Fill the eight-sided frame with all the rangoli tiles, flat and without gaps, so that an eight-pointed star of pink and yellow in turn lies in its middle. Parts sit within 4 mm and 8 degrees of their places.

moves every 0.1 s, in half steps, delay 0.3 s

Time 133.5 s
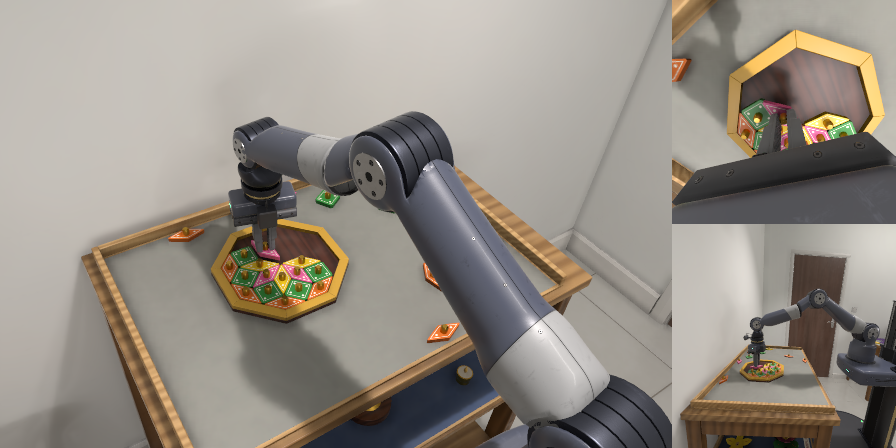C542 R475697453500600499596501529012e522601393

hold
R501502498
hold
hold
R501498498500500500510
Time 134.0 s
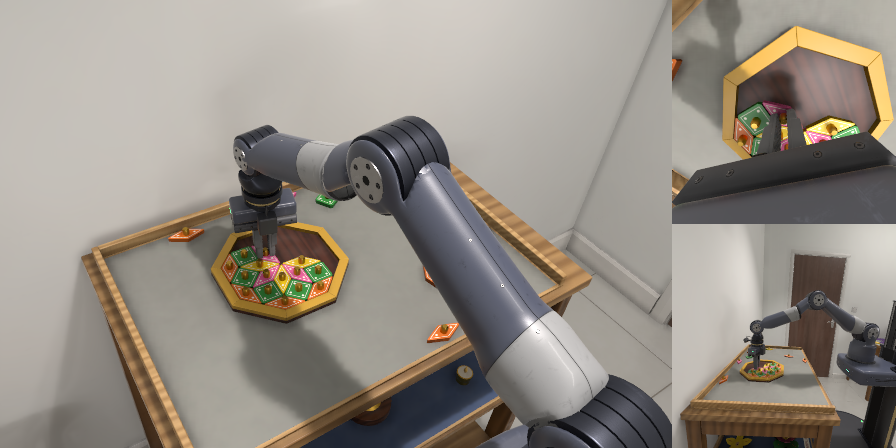C542 R475700453500600499596500528012e522603394

R501498498500500500508
hold
hold
R503486500
R501464498
R517458498502500501504
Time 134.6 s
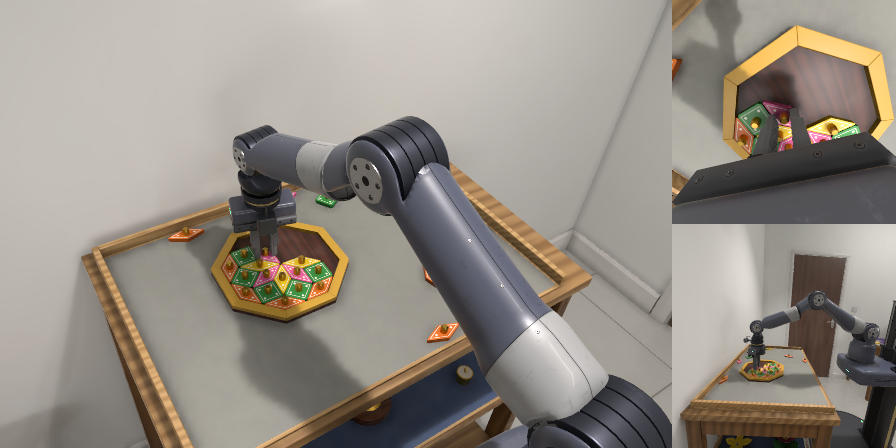C542 R474700452500600499596500528020e522603394

R545470494
R575486492
R591492490
R600494489
R601496487
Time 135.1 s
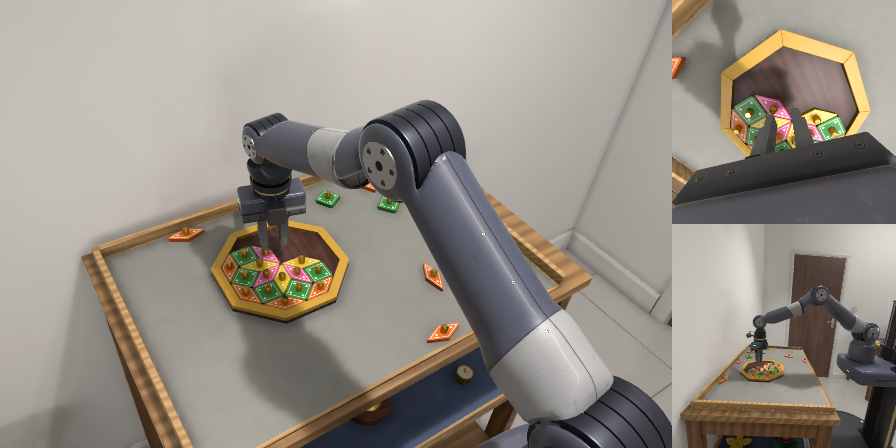C542 R483693452499600500596501528024e527593392

R601498487
R604500487
R603500489
R600502489
R601504487
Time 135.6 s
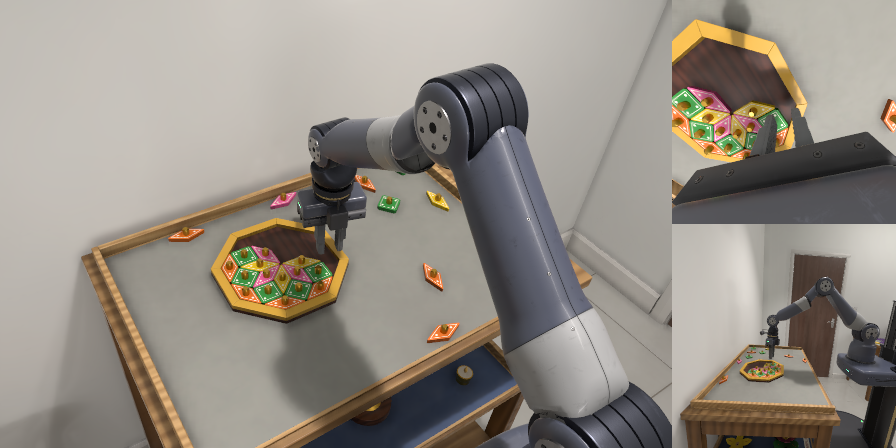C542 R510693449499600500596501528024e541581390

R601506487498498499500
R601508487
R602510486
R588510487
R570510491
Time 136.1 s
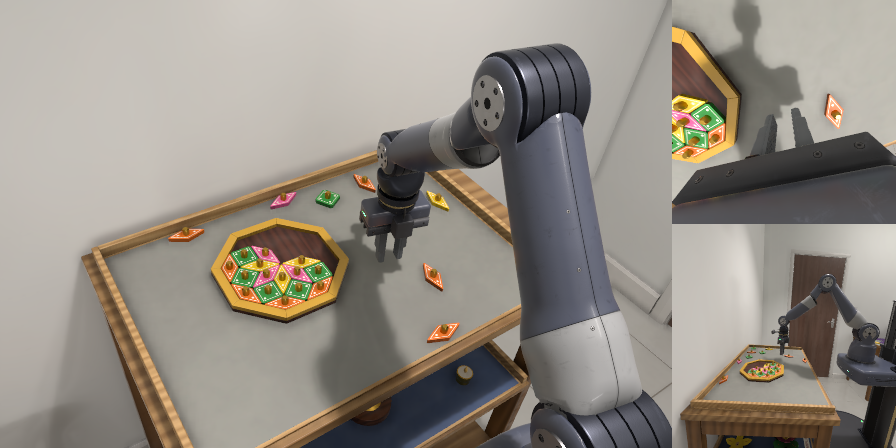C542 R537694446499600500596501529024e555575389

R546508496
R521504496
R504500498
hold
hold
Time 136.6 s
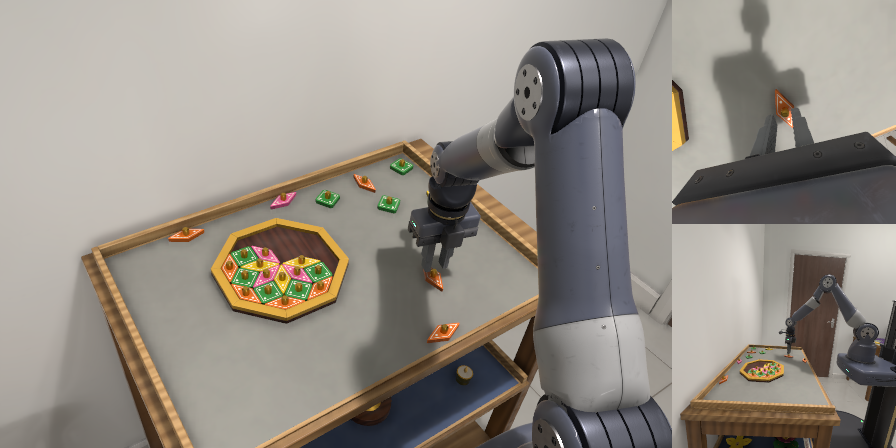C542 R553697444499600500596501529024e563574390

hold
hold
R498498499
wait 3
R501516498
R501532498
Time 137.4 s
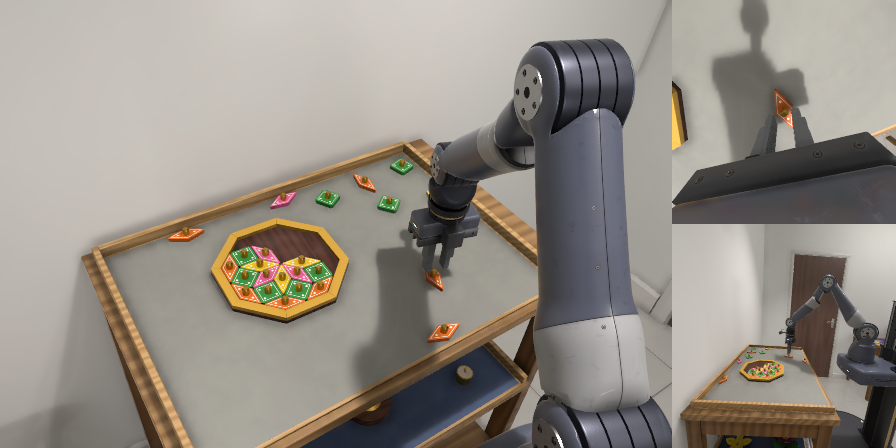C542 R553697444500600500596501529024e563574390

R501528498
R500512500
hold
R501500498
R501500498500500500484
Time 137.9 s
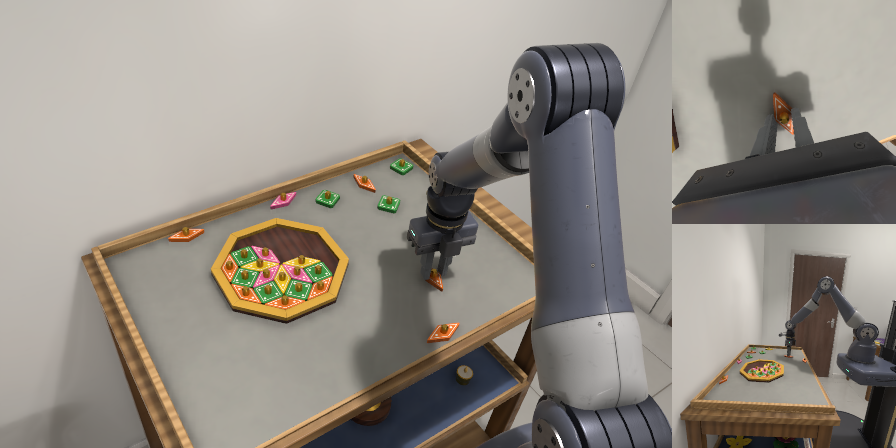C542 R553702444500600500596501529024e562577392

hold
hold
hold
R501494498
R501470498
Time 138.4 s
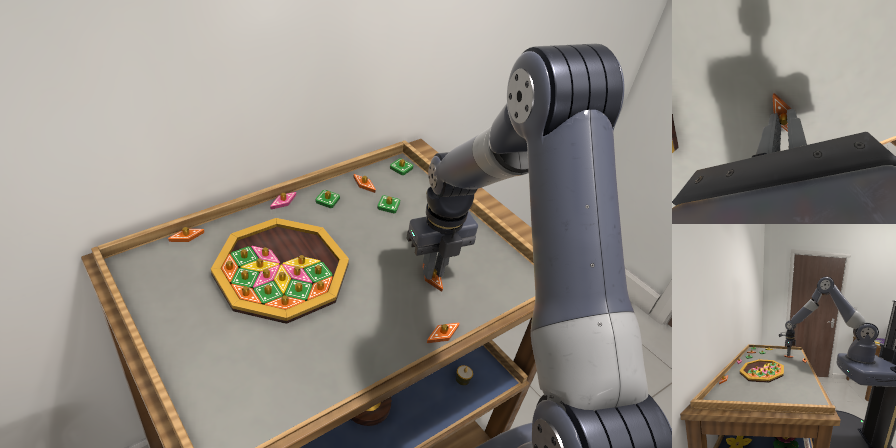C542 R553702444500600500596500529012e562577392

R496446499
R470450502500506500500
R441468507500512500500
R416482511500514500500
R405486512502514501500
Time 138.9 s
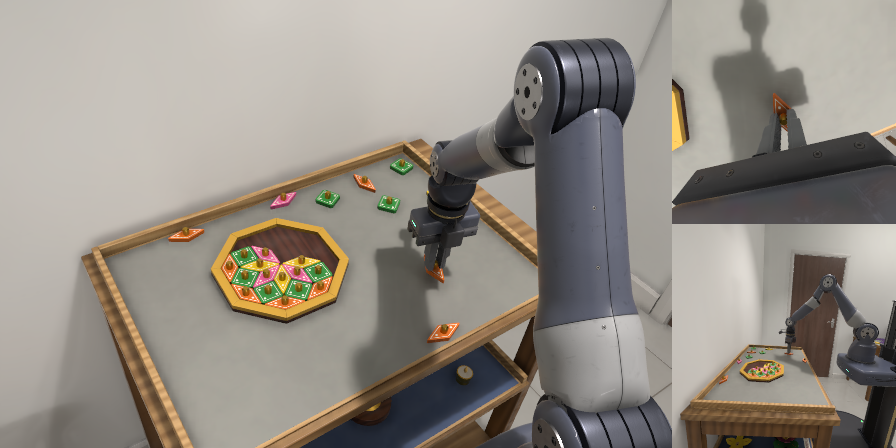C542 R552695444500600500596501528012e563574389

R399492513502514501500
R396496513500516500500
R396502513499516502500
R402506512500514503500
R416512511502514501500
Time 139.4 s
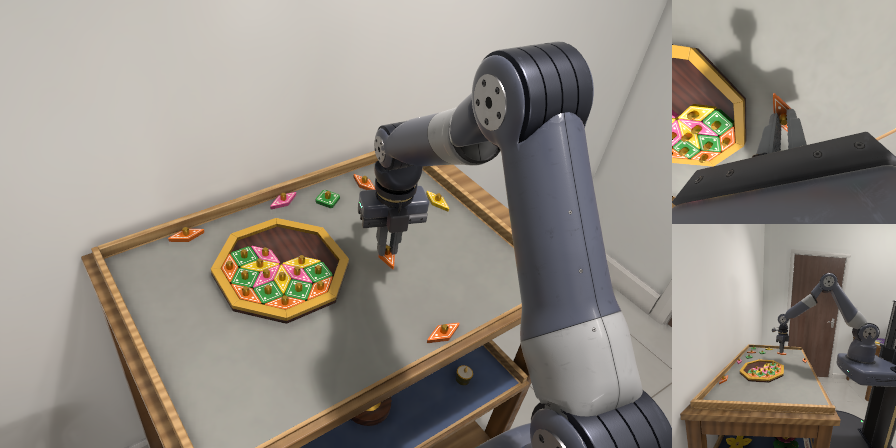C542 R527691447500600500599500515012e552575388

R439512506500512500500
R468508503
hold
R503498500502500501500
hold
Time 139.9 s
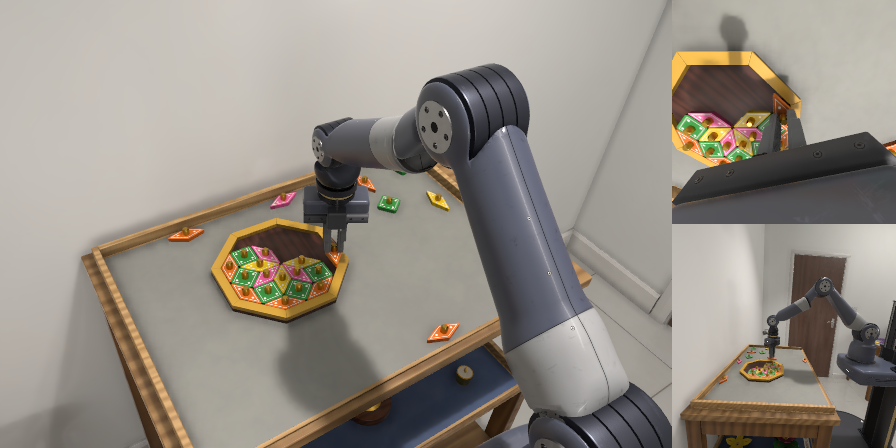C542 R505694450500600499600500503012e539584391

hold
hold
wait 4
R503510500
R503522500
R503522500
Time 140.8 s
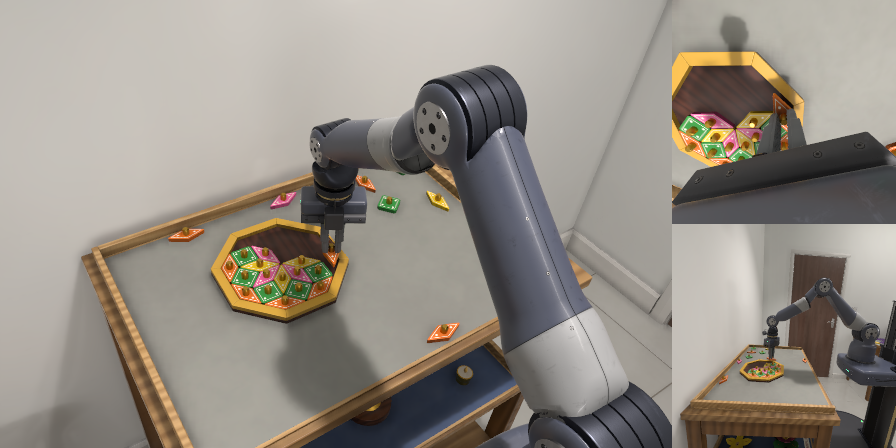C542 R505694450500600500600500503012e539584391

R501516498
R501514498
R501512498
R501506498
hold
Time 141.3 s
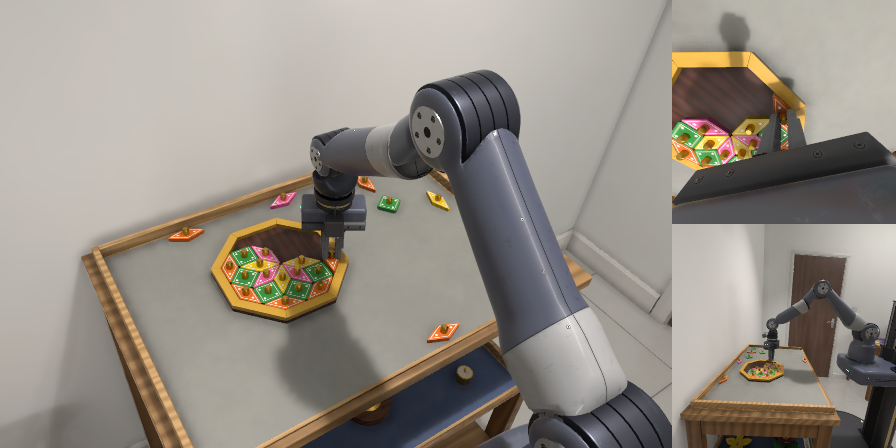C542 R505699450500600500600500503012e538587393

hold
R501498498500500500510
R501498498500500500508
hold
hold
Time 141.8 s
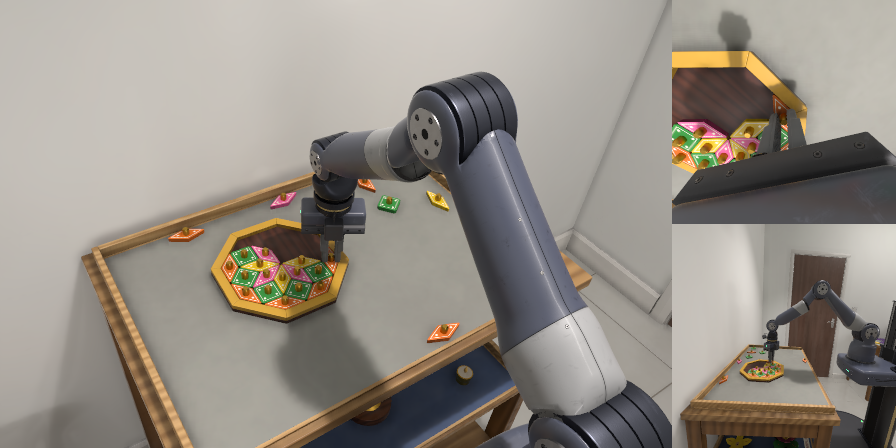C542 R505700450500600500600500503017e537587393

R501496498
R502476497
R506456502500500500504
R517460523502498501500
R533480546502494501500
R547492564503492500500
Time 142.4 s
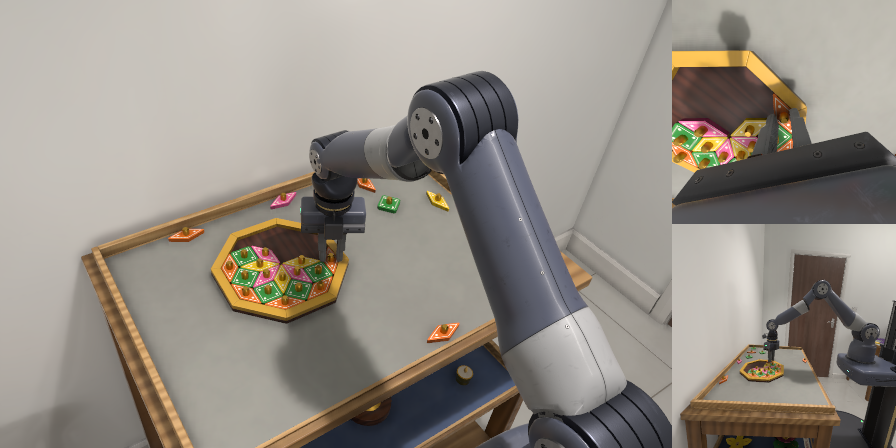C542 R505698450500600500600500503020e538586393

R552494573503492500500
R555496579504492501500
R555500579504490501500
R555504579504490501500
R555506579504492501500
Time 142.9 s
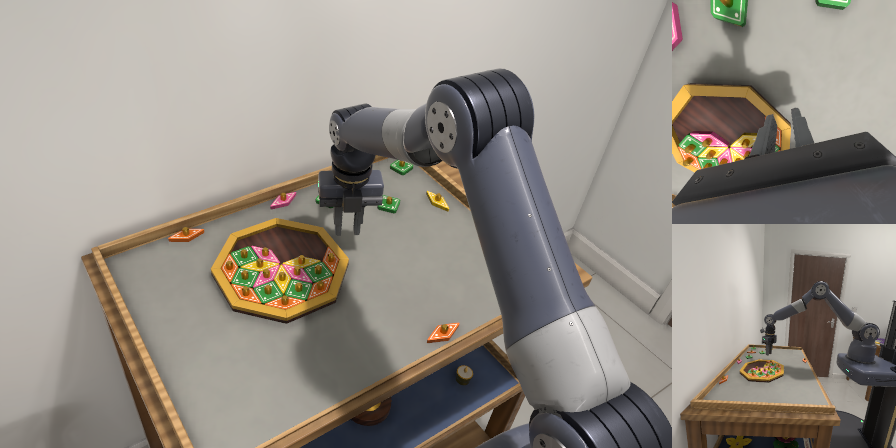C542 R514692463499600501600500508024e543588397

R555508576504492501500
R554510575503490500500
R543514562503492500500
R533514546504494501500
R519506525
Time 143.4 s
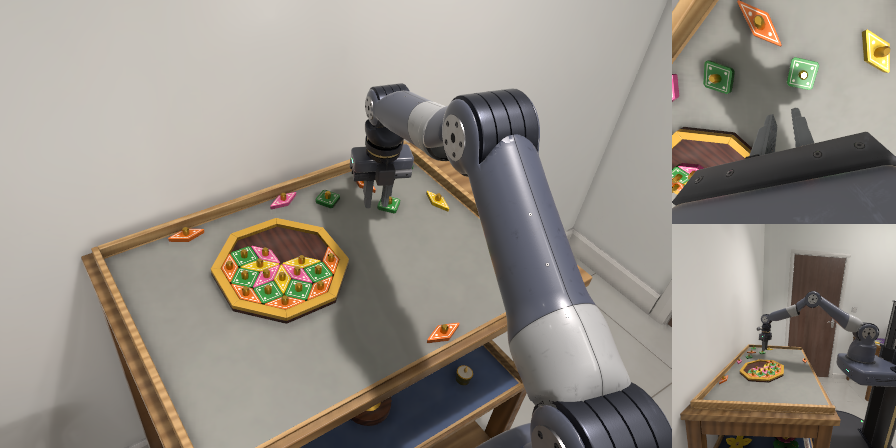C542 R529694485498600505599501516024e551600408

hold
hold
hold
hold
hold
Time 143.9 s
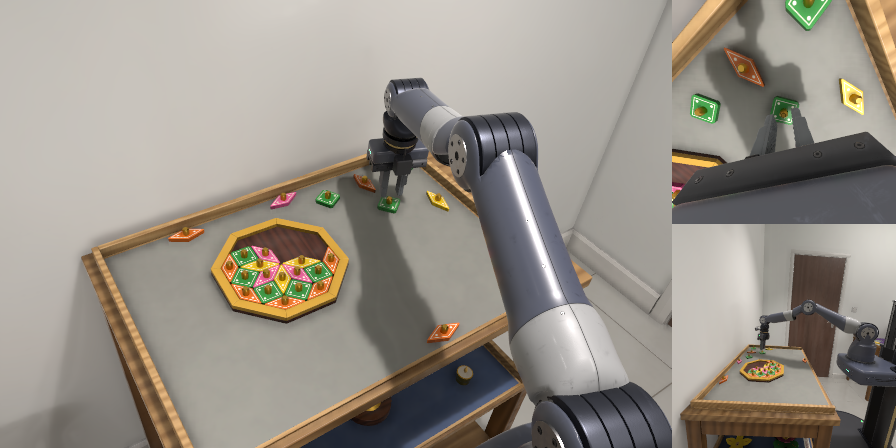C542 R536696495497600506598501521024e555611413

R498500499
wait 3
R501514498
R501530498
R500526497
R498510499
